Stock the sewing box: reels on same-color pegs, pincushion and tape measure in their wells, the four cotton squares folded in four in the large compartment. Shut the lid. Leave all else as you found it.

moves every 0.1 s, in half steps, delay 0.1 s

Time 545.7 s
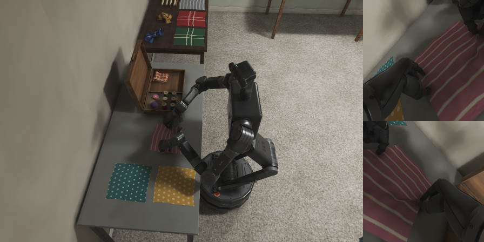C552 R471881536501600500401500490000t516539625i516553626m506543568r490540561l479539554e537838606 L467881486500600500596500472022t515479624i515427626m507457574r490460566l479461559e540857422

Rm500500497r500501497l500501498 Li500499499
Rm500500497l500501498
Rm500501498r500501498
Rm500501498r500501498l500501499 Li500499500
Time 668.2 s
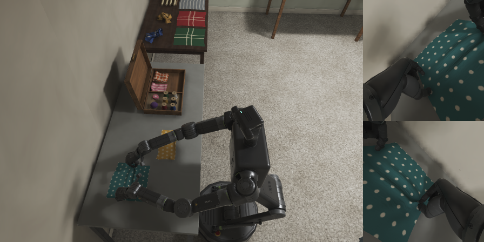C552 R413882453500600499400500491000t516533623i518546624m507544568r491540561l479539555e510826486 L407882400500600500596500472026t515482624i515425625m507456574r490460566l479461560e500821360

Rt502527490i505475486m500500497r500501497l500501498
Ri505475485m500500497l500501498
Rt503528490m500501498 Lt503502500
Rt503528489i505475485m500501498r499501499l500501499
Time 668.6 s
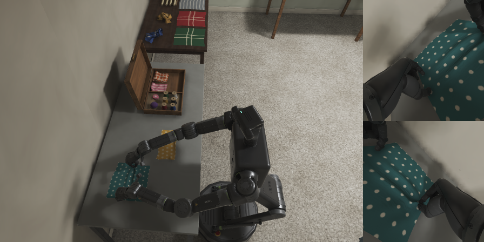C552 R413882453500600499400500491000t515534624i518546624m507545563r491541557l478541552e509826486 L407882400500600500596500472026t515482624i515425625m507456574r490460566l479461560e500821360

R502510504t503528489l500501499
Rr499501499 Li500500501
R502508504r500501499 Lt501498500i500502500
Rr500502499 Lt501493499i501507499m500500497r500500498l500500498
Lt500493499i501506499r500500497l500500497
R502510504 Lt500494500i500503500m500500497r500500497
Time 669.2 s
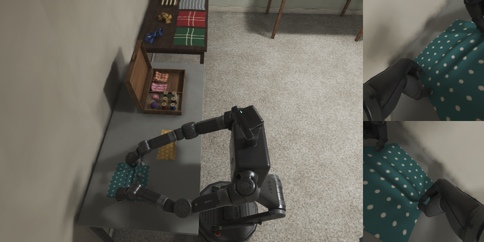C552 R413882453500600499400500491000t515534624i518546624m507545563r490543556l478542551e509826486 L407882401500600500596500472023t515480624i516429624m507456572r490460565l479461558e500821360

Lt500497501m500500497r500500497l500500497
Li500499501r500499498l500499498
Lm500500499l500499499
Lm500500501r500499500l500500501
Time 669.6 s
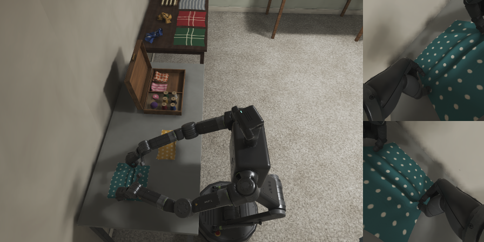C552 R413882453500600499400500491000t515534624i518546624m507545563r490543556l478542551e509826486 L407882401500600500596500472019t515477624i516430625m507456569r490459562l478460556e500821360

Lm500500502r500500501
Lt500496500i500502500m500500502r500500502l500500502
Lt501488498i501511498m500500501r500500501l501500501
L502508498t502477494i502520494m500500498r500499498l501499499
Lt503472491i504525491m500500497r500500497l501499498
Lt502479492i503518492m500500497r500500497l500500498
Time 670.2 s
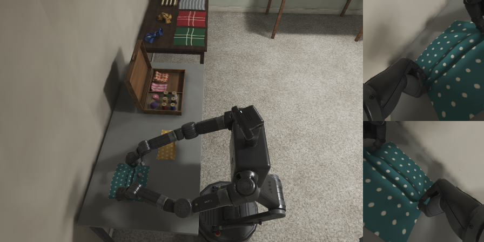C552 R413882453500600499400500491000t515534624i518546624m507545563r490543556l478542551e509826486 L407882400500600500596500472000t517461621i518446621m507456569r490459561l479460556e500821360

Lt501485494i502514494m500500497r500500497l500500498
L502504502m500500497l500500498
Lt501485494i501515494m500500497r499499497l500499498
L504506502t500484493i500516493m500500497l500499498
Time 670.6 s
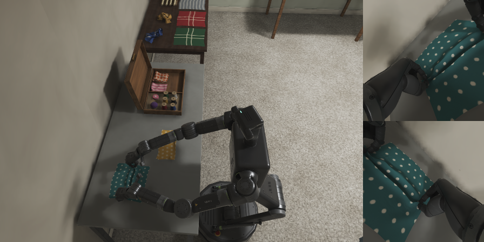C552 R413882453500600499400500491000t515534624i518546624m507545563r490543556l478542551e509826486 L407882400500600500596500472000t518460621i520445622m507456565r490459558l479460553e500821360

Lt500483493i500517493m500499498l500499498
L504508500t501482493i501518492r500499499
L502508498
Lt502481492i503519492r500499499
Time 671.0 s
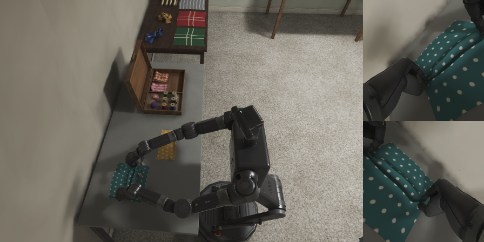C552 R413882453500600499400500491000t515534624i518546624m507545563r490543556l478542551e509826486 L407882400499600501596501472000t518460621i520446623m507455563r490458556l478458551e500821360

hold
Lt501480492
L504508496i504519491
Lt503479491
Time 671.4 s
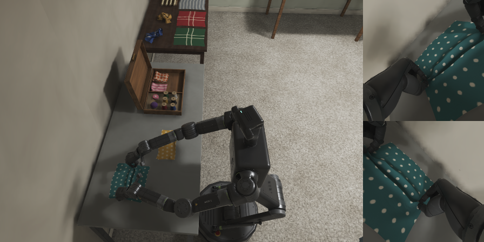C552 R413882453500600499400500491000t515534624i518546624m507545563r490543556l478542551e509826486 L407882401499600501596501472000t516460622i517446623m507455563r490457556l478458551e500821360

L504508498t503478491i504520491
hold
Li504521490
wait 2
R502506504 L504504498t503478490
R502502504 L504500498
R504492504 L504492498i504522489
R504482504 L504482498
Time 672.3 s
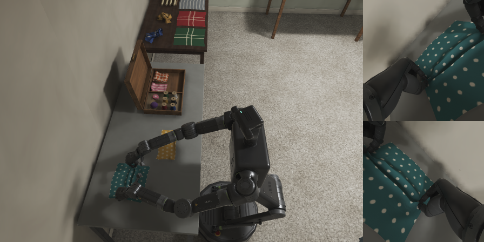C552 R413882453500600499400500491000t515535624i518546624m507545563r490543556l478542551e510827487 L407882401500600501596500472000t516460623i517446624m507455563r490457556l478458551e500821359

R504470504 L504470500
R504464502 L504462502
R504468502t504527489 L504466500
R502474502 L502472500
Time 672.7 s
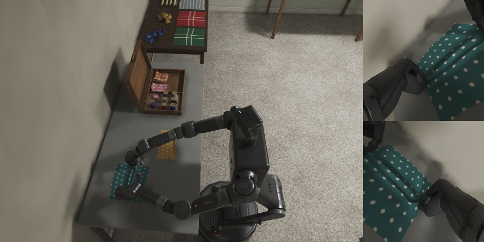C552 R413876453500600500400500491000t515535624i518545624m507545563r490543556l478542551e509826489 L407876400500600500596500472000t516460623i517446624m507455563r490457556l478458551e500819357

R502482502 L502480502
R502488500 L502486502
hold
hold
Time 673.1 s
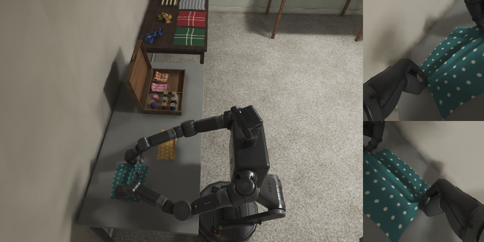C552 R413873453500600500400500491000t515535624i518546624m507545563r490543556l478542551e509825490 L407873400500600500596500472000t516460623i517446624m507455563r490457556l478458551e500818356

hold
hold
R502492502 L502492500
R502486502 L502486500
R502474502 L502476502
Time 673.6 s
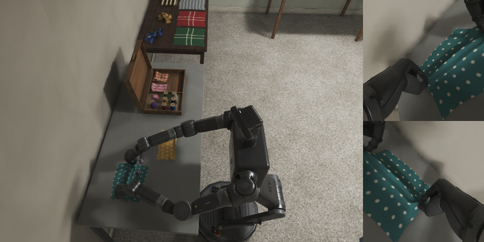C552 R413872453500600500400500491000t515535624i518546624m507545563r490543556l478542551e509825490 L407872400500600500596500472000t516460623i517446624m507455563r490457556l478458551e500818356

R504466502 L504468502
R504458502 L504456502
R504454502 L504450500
R504452502 L506450499
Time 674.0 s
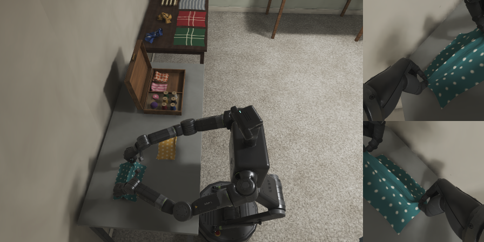C552 R413864453500600500400500491000t515535624i518546624m507545563r490543556l478542551e508823491 L407863400500600500596500472000t516460623i517446624m507455563r490457556l478458551e499815354

R506450501 L510452499
R510450501500500502500 L514452501500500502500
R512452501 L516452500e502480480
R514454501500498502500 L518452500500500502500e502478480
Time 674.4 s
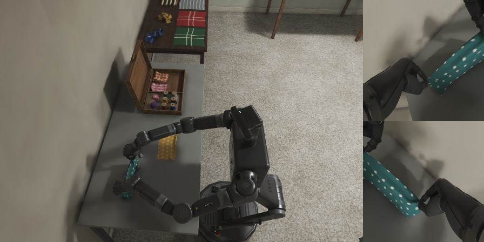C552 R415855453499600500400499491000t515535624i518546624m507545563r490543556l478542551e508820494 L409855400499600500596501472000t516460623i517446624m507455563r490457556l478458551e499812350

R514452499500498504500 L520452500500500502500
R520456500 L526460500500500504500
R528462499500500504500 L530464499
R536474499499500506500e509512533 L538472498501500506500
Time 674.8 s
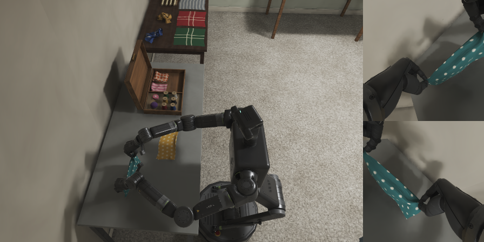C552 R419846453496600500401496490000t515535624i518546624m507545563r490543556l478542551e508820497 L415846400496600501596504472000t516460623i517446624m507455563r490457556l478458551e501809344

R542486498499500508500 L542482498503500506500
R548496497499498506500 L548494497503500506500
R548500497499498506500 L548500497503500506500
R546504498499500506500 L548504497503500508500
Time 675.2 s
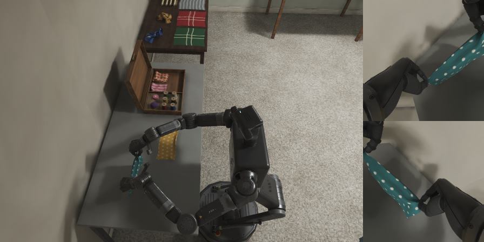C552 R428845452490600499401490490000t514535624i518545624m507545563r490543556l478542551e512825505 L424845399491600502596509472000t516460623i517446624m507455563r490457556l478458551e505811336

R546506498499500508500 L546506498503500508500
R546510498499500508500t504528488 L544508498503500508500e523508468
R544514500499500508500 L544512498501500508500
R540518498499500508500 L542516498501500508500
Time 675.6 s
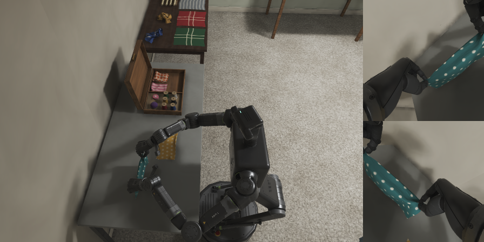C552 R436848451484599498402484490000t514535624i518545624m507545563r490543556l478542551e517831510 L432848398485599504595516473000t516460623i517446624m507455563r490457556l478458551e510813328

R536522499499500508500 L538524498503500508500
R534526499499500510500 L536524499503500508500
R536526499499500510500 L536526499503500510500
R536526499499500508500 L536526499503500510500
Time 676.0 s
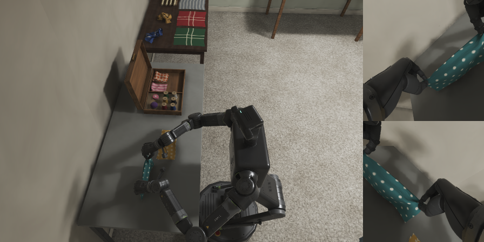C552 R442853451478598498403478490000t514535624i518545624m507545563r490543556l478542551e522837514 L438852398479598506594521473000t516460623i517446624m507455563r490457556l478458551e516818323

R534524501499500508500 L536526499503500508500
R534526499499500508500 L534526499503500508500
R536528501499500508500e528522519 L536526499503500508500
R536528499499500508500 L536526499501500508500
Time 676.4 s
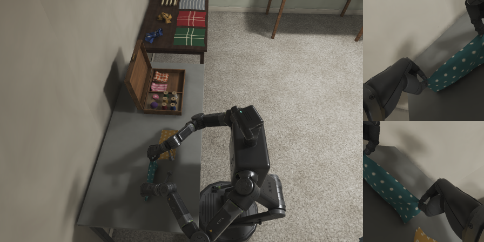C552 R449858450473596497404472490000t514535624i518545624m507545563r490543556l478542551e528842517 L445858397474596508593527474000t516460622i517446624m507455563r490457556l478458551e521822319

R536526499499500508500 L536526499501502508500
R536526499499500508500 L536528499503500508500
R536528499499500508500 L536530499503500508500
R536528501499500508500 L536528499503500508500e527516487
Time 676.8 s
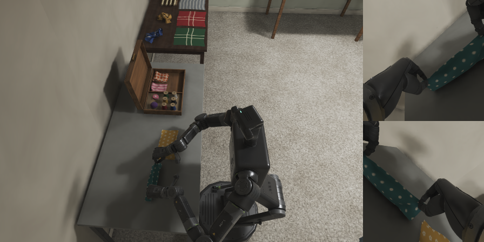C552 R457865450466594496406466490000t514535624i518545623m507545563r490543556l478542551e535847520 L453865397468594509590534474000t516460622i517446624m507455563r490457556l478458551e527827316

R536528501499500508500 L536528499501500508500e527514487
R536526499499500508500 L536526499501500508500e527516489
R536528499501500508500 L536526499503500508500e529518489
R538526498501500508500 L538526498503500508500e529518489
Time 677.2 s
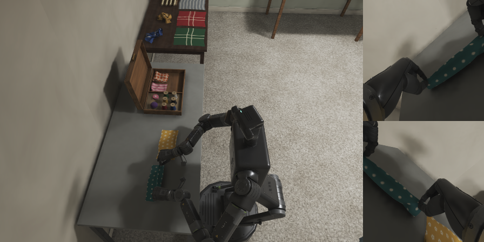C552 R463870450462592496408461490000t514535624i518545623m507545563r490543556l478542551e542851522 L459870396463592510589538475000t516460622i517446624m507455563r490457556l478458551e533830313

R538524498499500508500 L540524500503500508500
R538520498499500508500 L540522498501500508500
R538520500499500508500 L540520498501500510500
R540520498499500510500 L540520498503500510500
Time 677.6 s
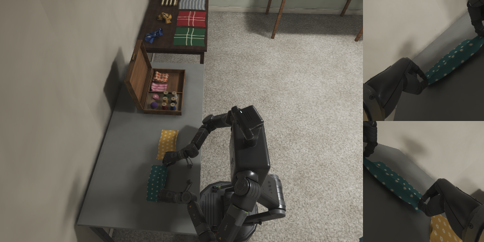C552 R470875449456590496411456491000t514535624i518545623m507545563r490543556l478542551e549855523 L467875396458590512586544475000t516460622i517446624m507455563r490457556l478458551e539833311

R540522498499500508500e535512509 L540520498503500508500
R536518499499500508500e529510507 L534516499503500506500
R530514499499500506500e525508506 L528514499501500506500
R520510500 L520510500500500504500
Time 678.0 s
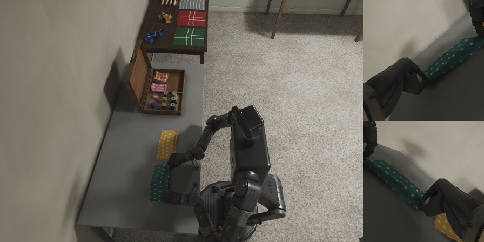C552 R478879448451587495413451491000t514535624i518544623m507545563r490543556l478542551e556858525 L474879395453587513584549476000t516460622i517446624m507455563r490457556l478458551e545836310

R512504501500500502500 L512506499500500502500
hold
hold
L500500502
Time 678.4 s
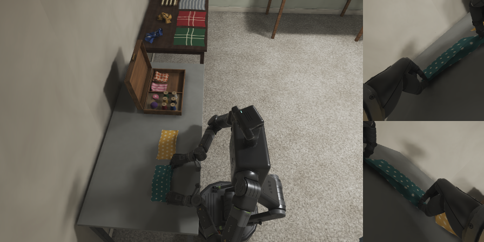C552 R479879448450587495414450491000t514535624i518544623m507545563r490543556l478542551e557858525 L475879395452587514583550476000t516460622i517446624m507455563r490457556l478458551e546836309

hold
hold
L500498500
R500500500
R498500500 L498498500
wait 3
Rt503526490i504479488m500500501r500500501l500499501 Lt502480492i504520491r500500501
Rt502515495i501494496m500499505r500499502l501498502 Lt501491497i502509497m500502503r500500503l501502502
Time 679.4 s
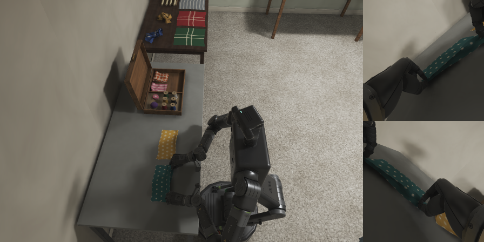C552 R479879448450587495414450491000t514534624i518545623m507545563r490543556l478542551e557858525 L475879395452587514583550476000t516460623i516446624m507455563r490458556l478458551e546836310

Rt501502499i498511501m500499506r500498505l500499504 Lt500504501i500497501m500500506r500502508l500501504
Rt501497500i497517502m500498508r500498508l500498505 Lt500509501i499492501m500501507r500501506l500502505
Rt502495501i498517502m500499507 Lt499510501i498491501r500501503
Rt501495501i499511501m500500505r500499505l500500502 Lt499507501m500500502r500500502l500500502
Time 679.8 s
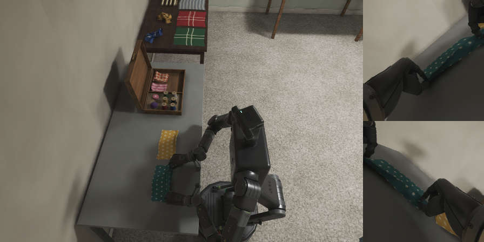C552 R479879448450587495414450491004t515533624i516560625m507543572r490541564l478539556e557858525 L475879395452587514583550476004t515467624i516439625m507457570r490459563l478461556e546836310

Ri499503500r500500502l501500502 Lt499502501i499498501m499500502r500500502l501500502
Ri500499500 Lm499500502r500500502
Lt500499500i500501500m500500502r500500502l500500502
Rl500500502 Lm500500502r500501501l500500502
Rt500501500 Lm500500502r500501501
hold
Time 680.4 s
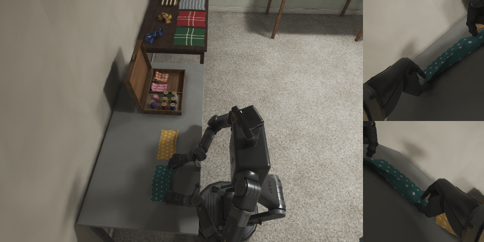C552 R479879448450587495414450491007t515531624i516562625m507543574r490540566l479539559e557858525 L475879395452587514583550476006t515469624i515438625m506457573r490460566l478461560e546836310

hold
hold
R502500500500500498500
R502500500500500496500 L502500500500500496500
R504500500499500492500 L504500500497500492500
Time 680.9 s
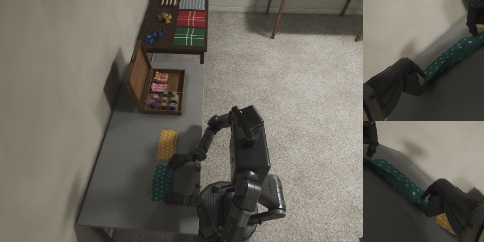C552 R479879448452587495413451491007t515532624i516562625m507543574r490540566l478539560e557858525 L475880395453587514584549476006t515469624i515438625m506457574r490460566l479461560e546836309

R506500501501500488500 L506498501497500488500
R508500501501500486500 L508498501496500484500
R510500501502500484500 L510498501494500482500
R510500499502500482500 L512500501494500482500
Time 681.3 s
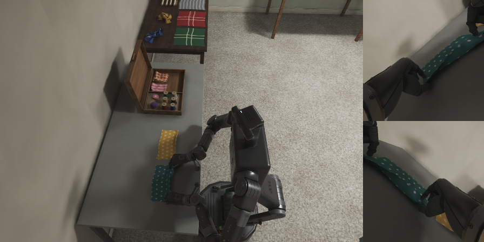C552 R481880448460592496409460491007t515532624i516562625m507543574r490540566l478539560e555858524 L477880395462592511588539475006t515469624i515438625m506457574r490460566l479461560e544834309

R510498499502500480500 L510500503494500482500
R510498501502500482500 L510500501496500482500
R512500501502500482500 L512498501496500482500
R514500499502500482500 L514498501494500482500
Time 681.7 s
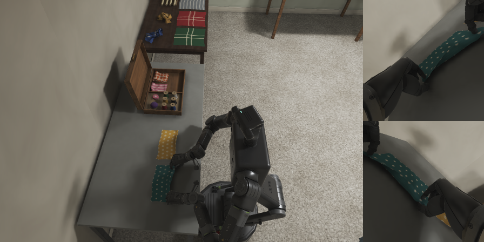C552 R484880448473596497404473490006t515532624i516562625m507543574r490540566l478539560e552857523 L480880395474596508593527474006t515469624i515438625m506457574r490460566l479461560e541833310

R516498498500500482500 L514498503494500482500e480486502
R514498501500500482500 L514498501494500482500
R514496501502500482500 L514496499494500484500
R510486499503498486500 L512486499497502486500
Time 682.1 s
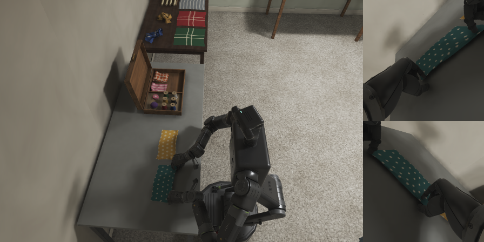C552 R487880448486599498402485490006t515532624i516562625m507543574r490540566l478539560e550857522 L483880394485599504595515473006t515469624i515438625m506457574r490460566l479461560e538830310

R508474499501496488500 L508474497497504488500
R504466502501494492500e474484502 L503466494497504490500
R502464502501494494500e472482503 L501462492497504492500
R498466502502494496500 L499466492
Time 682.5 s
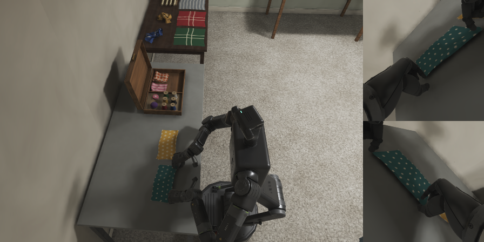C552 R488875448492600499401492486006t515532624i516562625m507543574r490540566l478539560e545854521 L485874393493600502595508470006t515469624i515438625m506457574r490460566l479461560e536826309

R500470500500494496500 L499470494498502496500
R500478500500496496500 L500478498
R500486502 L500486500
L500492500
